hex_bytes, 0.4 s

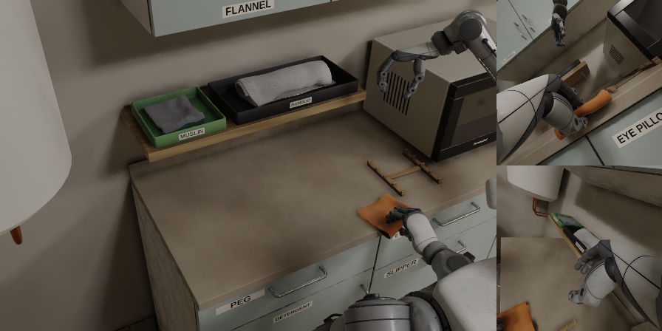R 387 663 1198, -24 96 -16, -92 -17 36, 46, tips 13 20 134, 25 81 135, 6 82 135, -11 82 132. L 408 982 1026, -34 60 72, 25 80 -55, 11, tips 16 -35 134, 25 -63 135, 7 -62 135, -11 -63 131. Base. Camera 996, 0 61 80, 100 1 0

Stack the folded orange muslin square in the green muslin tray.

8008008008008008008F68008008008008008008008008008008008008017F17F27DB800805FFF8137CE80180184980280084B80280084D801800800800
